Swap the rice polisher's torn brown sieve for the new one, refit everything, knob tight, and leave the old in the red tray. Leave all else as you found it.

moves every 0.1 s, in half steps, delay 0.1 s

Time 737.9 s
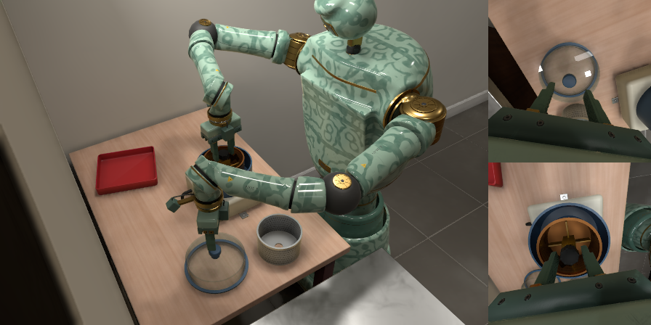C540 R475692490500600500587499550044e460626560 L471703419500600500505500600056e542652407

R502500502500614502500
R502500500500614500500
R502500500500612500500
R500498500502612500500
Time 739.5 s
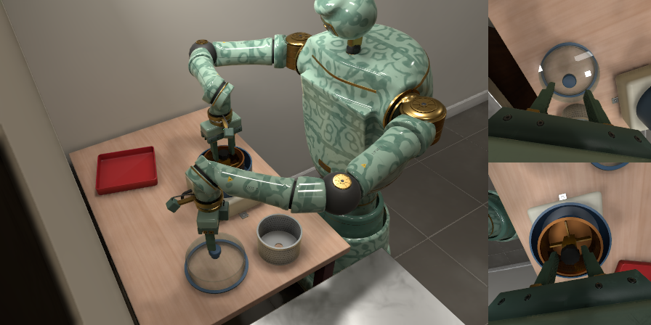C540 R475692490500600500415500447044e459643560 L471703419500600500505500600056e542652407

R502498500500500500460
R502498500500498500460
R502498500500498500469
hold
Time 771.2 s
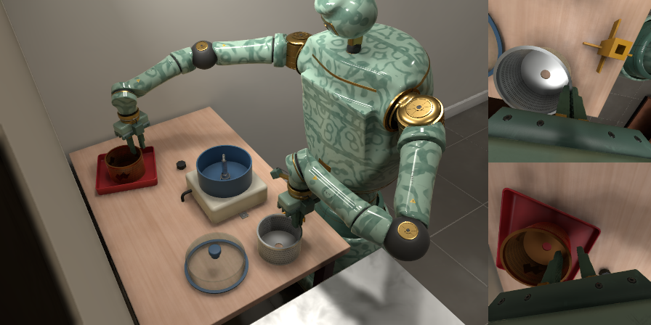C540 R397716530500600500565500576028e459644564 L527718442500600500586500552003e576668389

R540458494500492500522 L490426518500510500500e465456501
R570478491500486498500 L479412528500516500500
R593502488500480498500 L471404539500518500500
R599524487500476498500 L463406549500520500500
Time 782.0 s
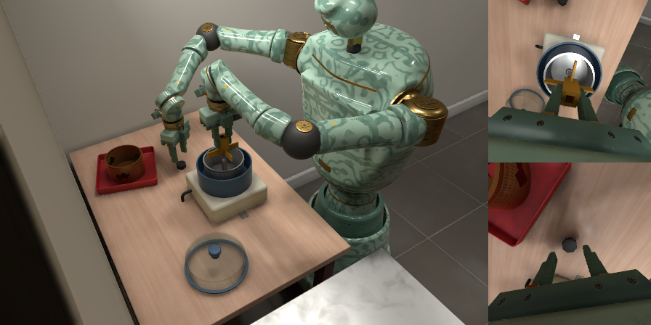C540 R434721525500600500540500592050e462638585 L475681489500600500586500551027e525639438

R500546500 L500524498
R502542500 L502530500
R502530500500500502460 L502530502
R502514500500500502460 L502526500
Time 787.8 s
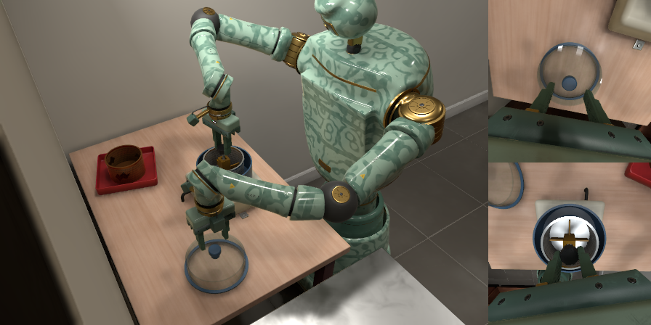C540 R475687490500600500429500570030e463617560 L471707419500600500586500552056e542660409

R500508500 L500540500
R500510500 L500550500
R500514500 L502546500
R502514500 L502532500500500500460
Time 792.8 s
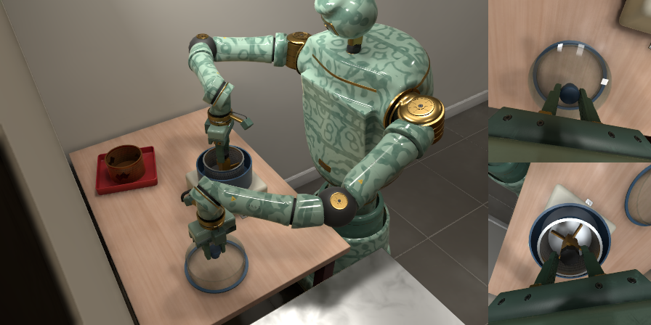C540 R475692490500600500487500401044e459637560 L471719419500600500586500552033e543667411

R500498500498388500500
R500500500500386500500
R500500500500386500500
R500498500500386500500
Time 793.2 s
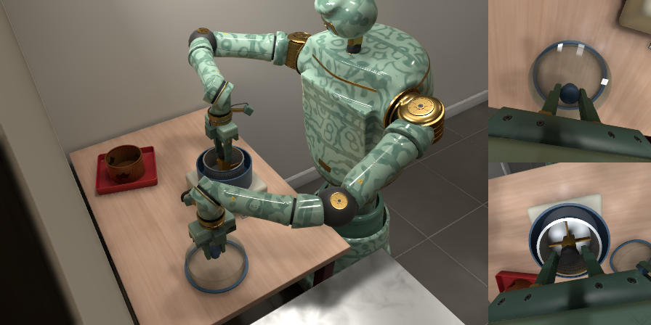C540 R475692490500600500556500417044e459633560 L471719419500600500586500552033e543667411

R500498500500386500500
R500498500500384500500
R502500500500386498500
R500500500500386500500
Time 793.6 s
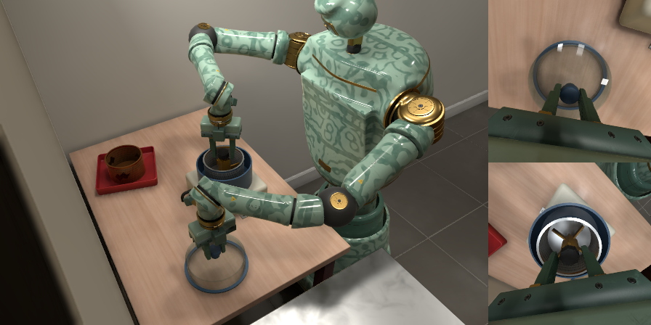C540 R475692490500600500599500487044e460629560 L471719419500600500586500552033e543667411

R500498500498388500500
R502498500498386500500
R502500500500388500500
R500500500500388500500
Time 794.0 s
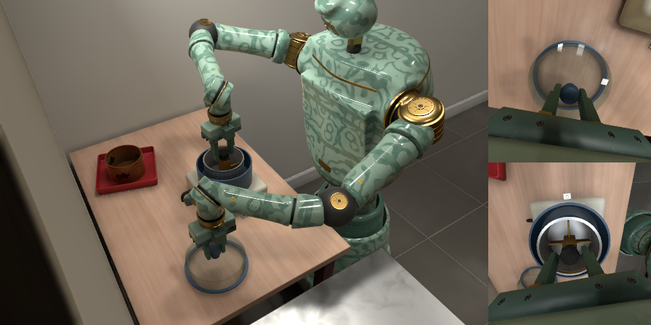C540 R475692490500600500576500565044e461625560 L471719419500600500586500552033e543667411

R500498500500386500500
R500498502500386500500
R502498500500392500500
R502500500500432500500
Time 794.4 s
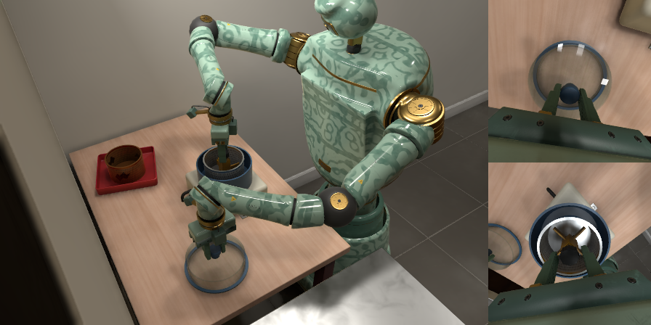C540 R475692490500600500503500600044e461622559 L471719419500600500586500552033e543667411

hold
hold
R500498500500500500460
R500498500500500500460
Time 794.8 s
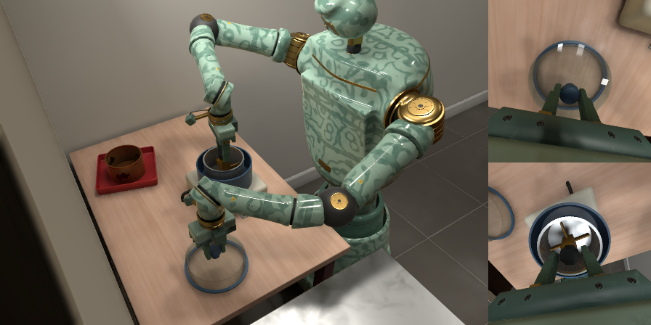C540 R475692490500600500463500593044e462621559 L471719419500600500586500552033e543667411

R500498500500500500469
hold
R500498500500508500500
R500500500500548500500
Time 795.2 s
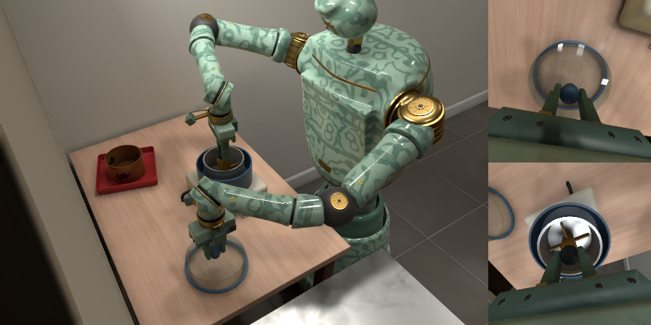C540 R475692490500600500464500593031e462621559 L471719419500600500586500552033e543667411

R500500500500590500500e500500498
R500500500500610500500
R500500500500614500500
R500500500500612500500
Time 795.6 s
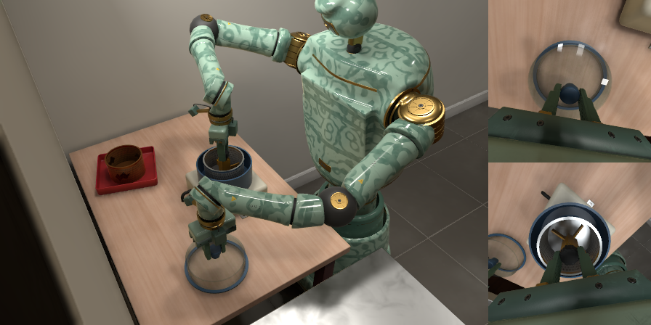C540 R475692490500600500517500599031e462622559 L471719419500600500586500552033e543667411

R500500500502614500500
R500500500502614500500
R500500500500614500500
R502500500500614500500
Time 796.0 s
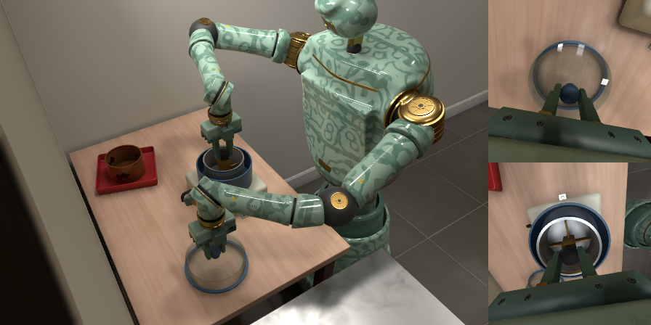C540 R475692490500600500589500545031e461625560 L471719419500600500586500552033e543667411

R502500502500614500500
R502500500500614498500
R502500500500614498500
R502500500500614500500
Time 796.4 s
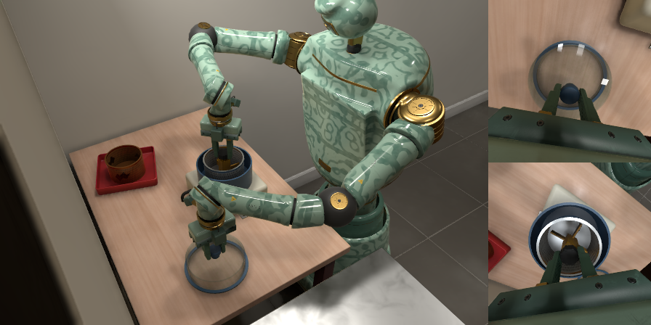C540 R475692490500600500593500464031e460629560 L471719419500600500586500552033e543667411

R502500500500614500500
R502500500500614498500
R502500500500614498500
R502500500500614500500
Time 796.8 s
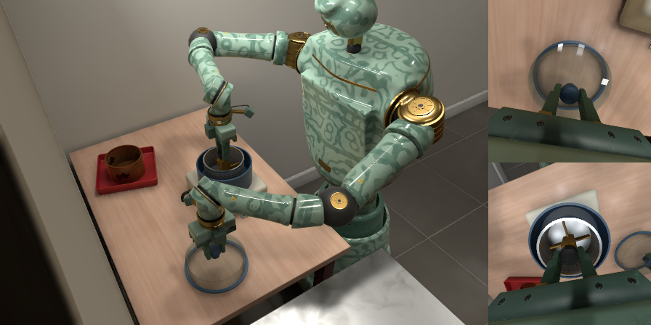C540 R475692490500600500536500407031e459633560 L471719419500600500586500552033e543667411

R502500500500614500500
R502500500500612498500
R502500500500612500500
R502500500500616500500
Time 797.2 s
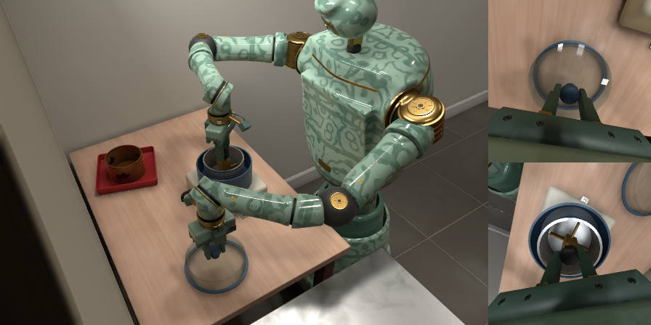C540 R475692490500600500465500406031e459637560 L471719419500600500586500552033e543667411

R502500500500614498500
R502500500500614500500
R502500498500604500500
R502500498500568498500
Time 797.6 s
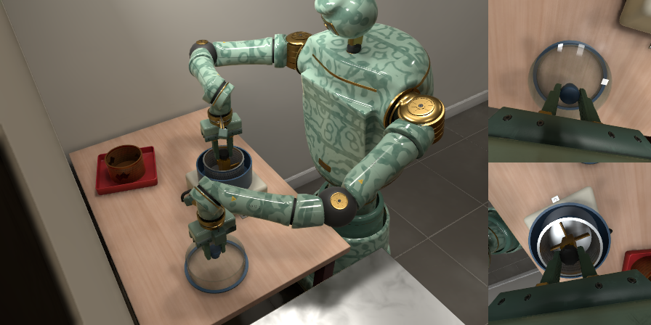C540 R475692490499600500407499464031e459643560 L471719419500600500586500552033e543667411

hold
R502500500500504500500
hold
hold
R502500500500500500513
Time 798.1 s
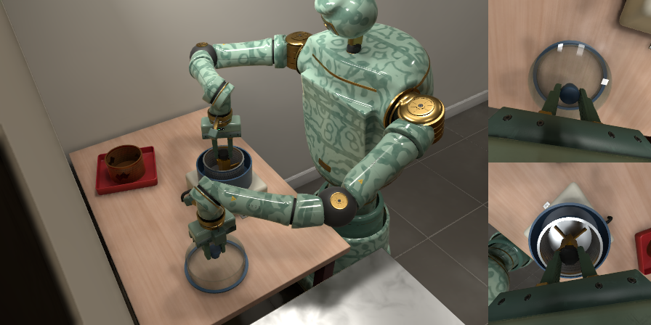C540 R475692490500600500400500494031e459645560 L471719419500600500586500552033e543667411

hold
hold
hold
R500500500500492500500
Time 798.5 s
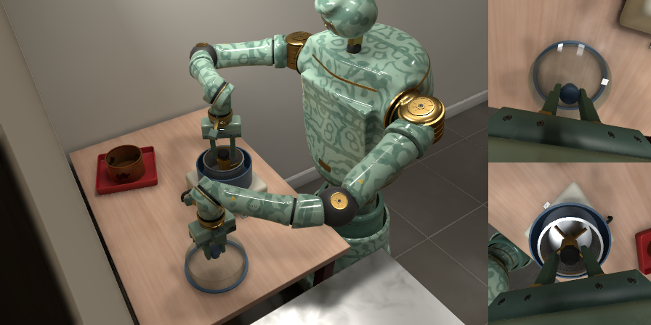C540 R475692490500600500400500494044e459645560 L471719419500600500586500552033e543667411

R500498500500452500500
R500498500500412500500
R502498500500390500500
R502500500500386500500
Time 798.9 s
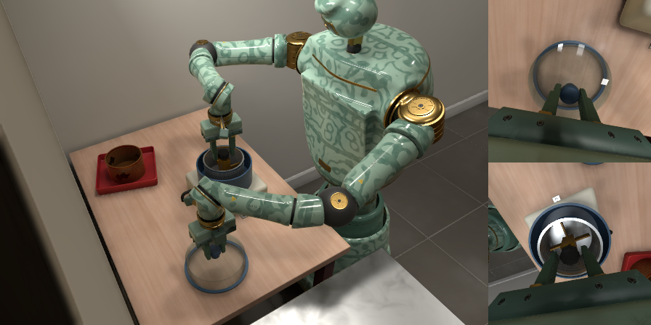C540 R475692490500600500412500452044e459643560 L471719419500600500586500552033e543667411

R500500500500386500500
R500498500500388498500
R500498500500388500500
R500498500498386500500
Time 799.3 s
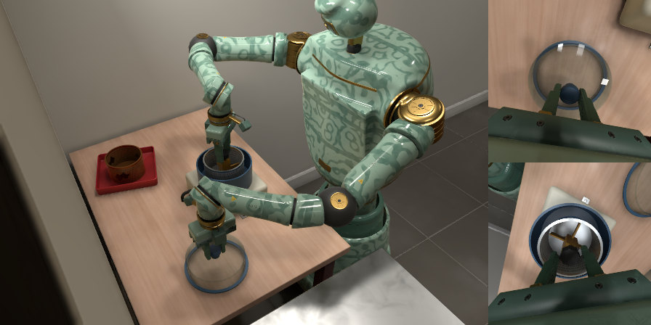C540 R475692490500600500476500403044e459638560 L471719419500600500586500552033e543667411

R502498500500386500500
R500498500500384500500
R500500500500388500500
R500500500498388500500
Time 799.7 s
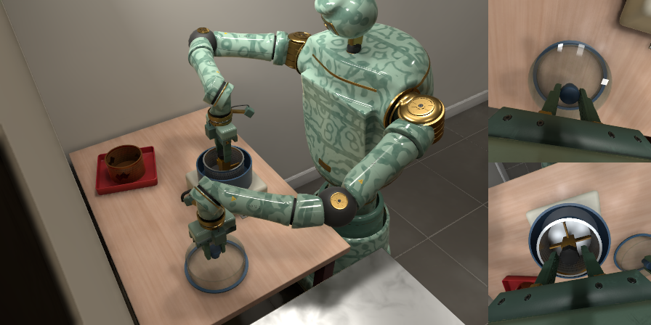C540 R475692490500600500557500418044e459633560 L471719419500600500586500552033e543667411

R502498500498388500500
R500498500500386500500
R500498500500386500500
R500500500500386500500
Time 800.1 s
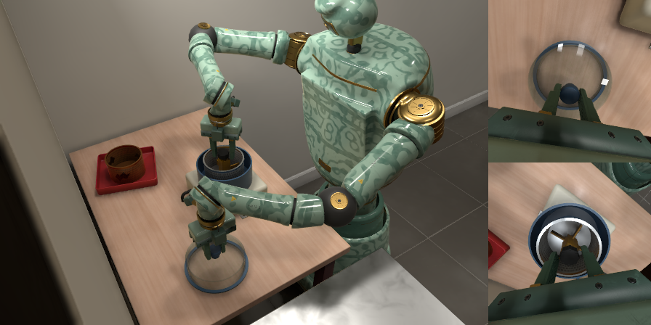C540 R475692490500600500599500487044e460629560 L471719419500600500586500552033e543667411

R502500500500388500500
R502498500500388500500
R500498500500386500500
R500500500500386500500
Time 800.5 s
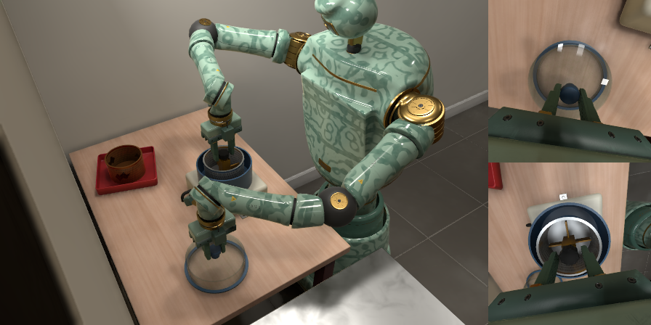C540 R475692490500600500576500565044e461625560 L471719419500600500586500552033e543667411

R500498500500388498500
R502498500500386498500
R500498500500386500500
R500500500500394500500
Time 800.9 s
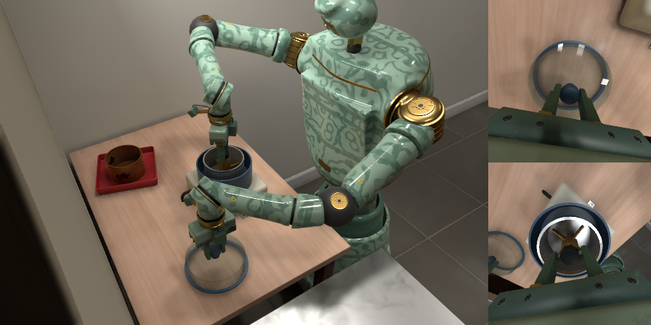C540 R475692490500600500513500599044e461622559 L471719419500600500586500552033e543667411

R502500500500432500500
R502500500500476500500
hold
R500498500500500500460
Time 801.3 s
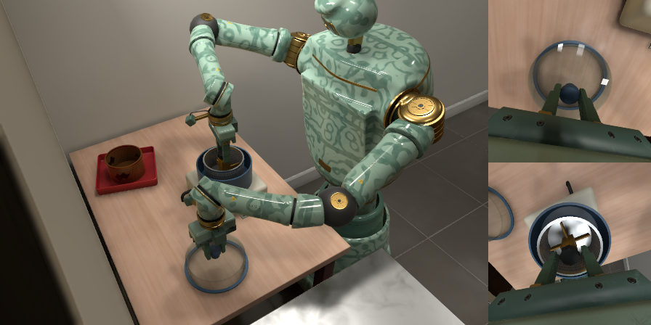C540 R475692490500600500463500593044e462621559 L471719419500600500586500552033e543667411

R500498500500500500460
R500498500500502500466
hold
R500498500500508500500
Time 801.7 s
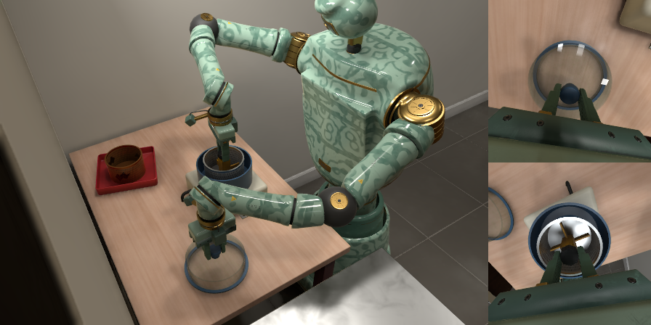C540 R475692490500600500464500593031e462621559 L471719419500600500586500552033e543667411

R500498500500546500500
R500498500500588500500
R500498500500610500500
R500498500500612500500
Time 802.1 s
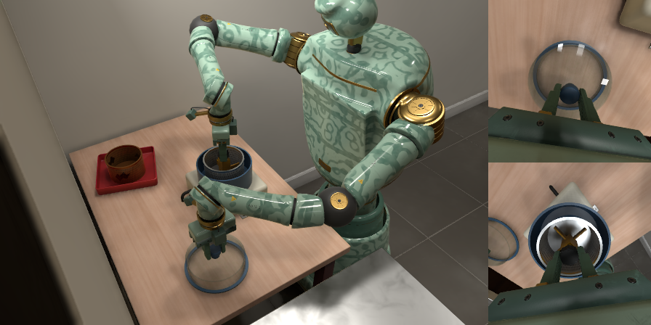C540 R475692490500600500496500600031e462622559 L471719419500600500586500552033e543667411

R500498500500612500500
R500500500500614500500
R500500500500616500500
R500500500502614500500
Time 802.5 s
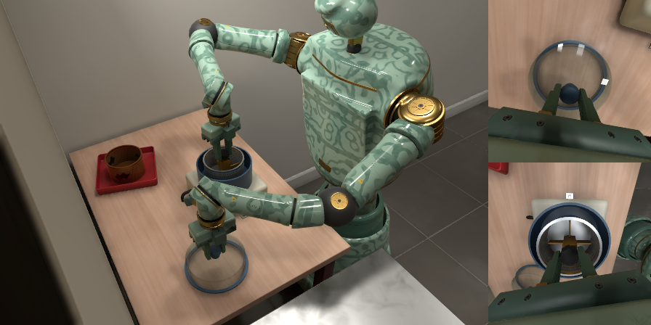C540 R475692490500600500578500563031e461625560 L471719419500600500586500552033e543667411

R502500500502614500500
R502500500502612500500
R502500500502612500500e498510500
R502500500502614500500
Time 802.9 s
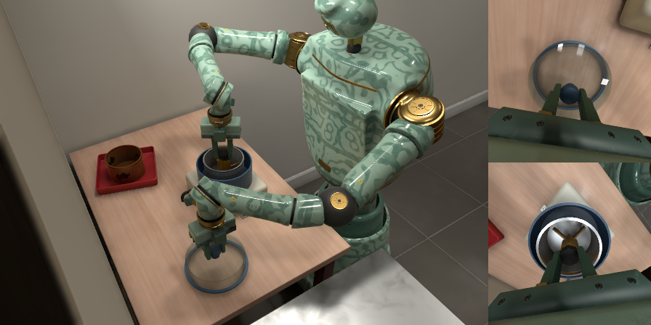C540 R475692490500600500599500484031e460629560 L471719419500600500586500552033e543667411

R502500500502614500500
R502500500502614500500
R502500500502612500500
R502500500502614500500
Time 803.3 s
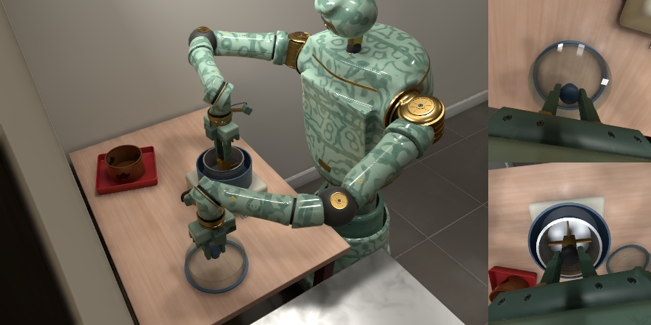C540 R475692490500600499563500422031e459632560 L471719419500600500586500552033e543667411

R502500500502614498500
R502500500502616498500
R502500500502614498500
R502500500502612498500
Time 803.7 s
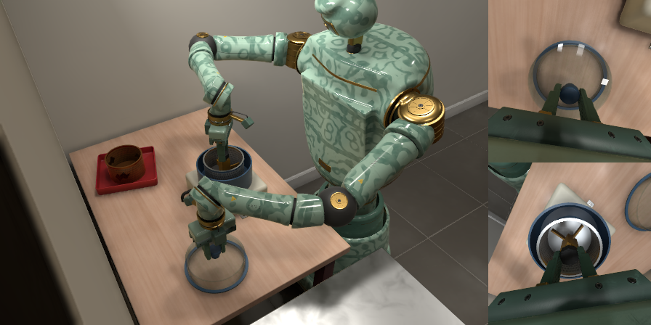C540 R475692490499600499474499403031e459637561 L471719419500600500586500552033e543667411

R502500500502614498500
R502500500502616498500
R502500500500612498500
R502500500500604498513
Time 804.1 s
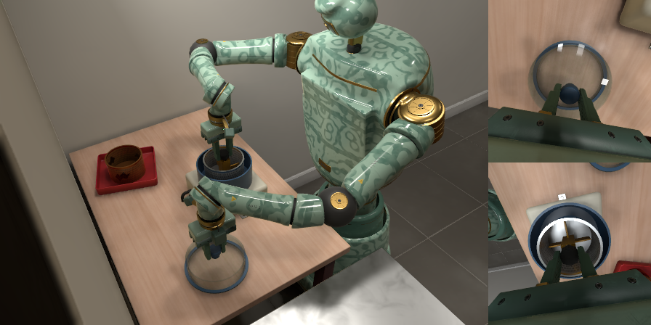C540 R475692490499600500411499455031e459642560 L471719419500600500586500552033e543667411

R502500500500566498500
R502500500500526498500
hold
R502498500500492500500
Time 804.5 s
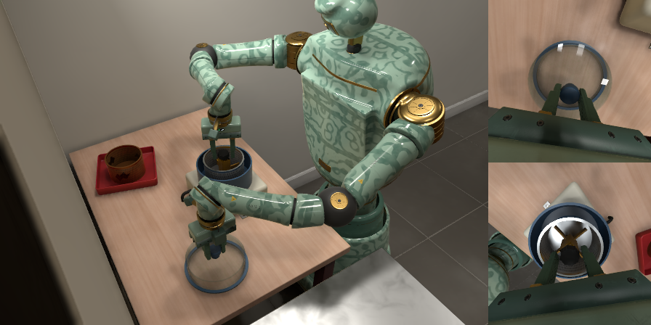C540 R475692490500600500400500494044e459646560 L471719419500600500586500552033e543667411

R500498500500454500500
R500500500500412500500
R500500500500388500500
R502498500500386500500
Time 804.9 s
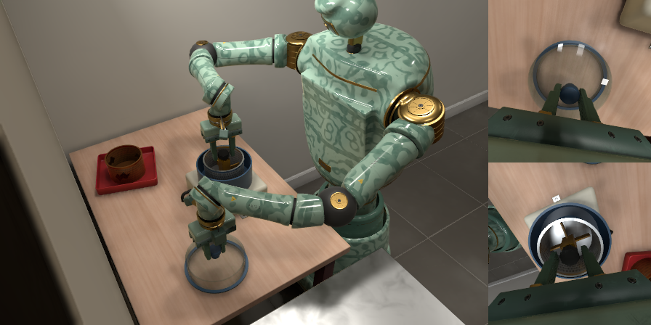C540 R475693490500600500412500452044e459643560 L471719419500600500586500552033e543667411

R502498500500388500500
R500498500498388500500
R500498500498386500500
R502500500500386500500
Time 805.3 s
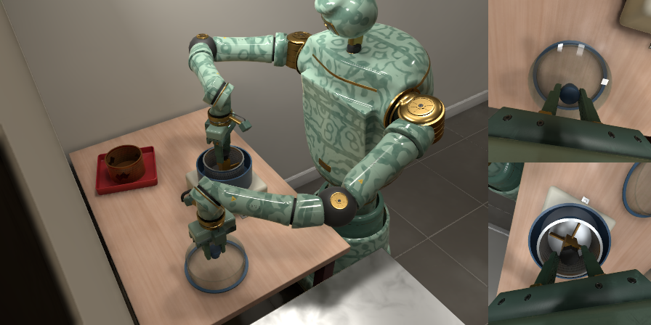C540 R475692490500600500466500406044e459638560 L471719419500600500586500552033e543667411

R502500500500384500500
R500498500500386500500
R500498500500388500500
R500498500500386500500
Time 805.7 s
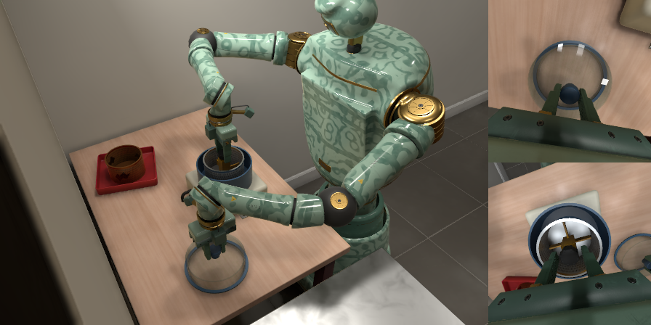C540 R475692490500600500548500412044e459633560 L471719419500600500586500552033e543667411

R500498500500386500500
R502500500500388500500
R502500500500388498500
R500498500500386498500
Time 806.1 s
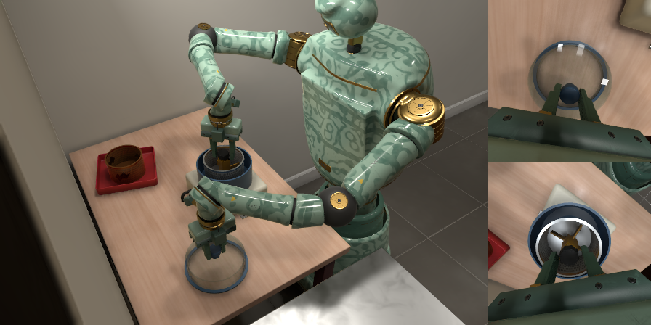C540 R475692490499600500597501476044e460629560 L471719419500600500586500552033e543667411

R500498500498386500500
R500500500498388500500
R500498500500386500500
R500498500500386500500
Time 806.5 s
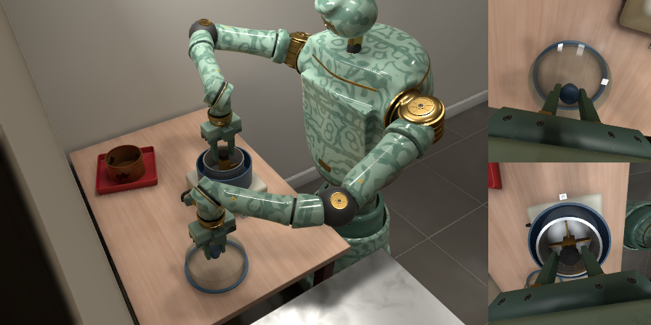C540 R475693490500600500577500564044e461626560 L471719419500600500586500552033e543667411

R502498500500384500500
R502500502500386500500
R500500500500386500500
R500498500500392500500
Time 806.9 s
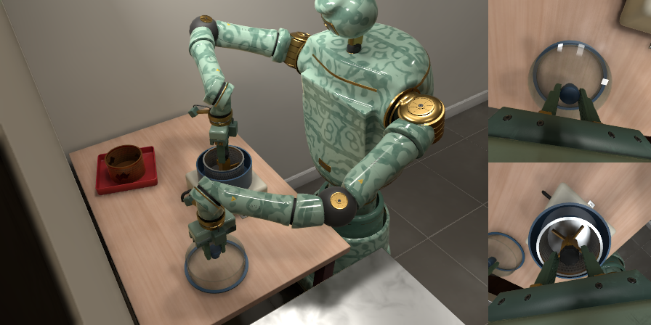C540 R475692490500600500504500600044e461623559 L471719419500600500586500552033e543667411

R500498500500432500500
R502498500500476500500
hold
R502500500500500500460
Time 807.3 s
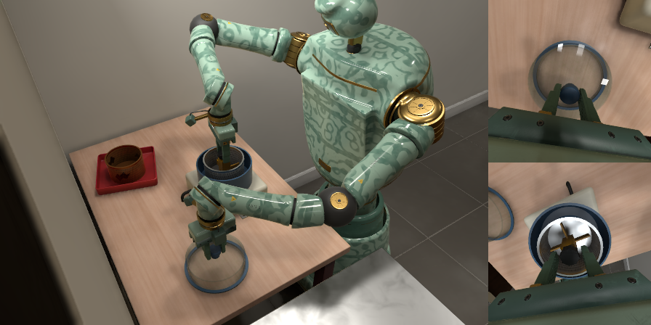C540 R475692490500600500463500593044e462621559 L471719419500600500586500552033e543667411

R500500502500502500460
R500500502500502500463
hold
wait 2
R500500500500546500500
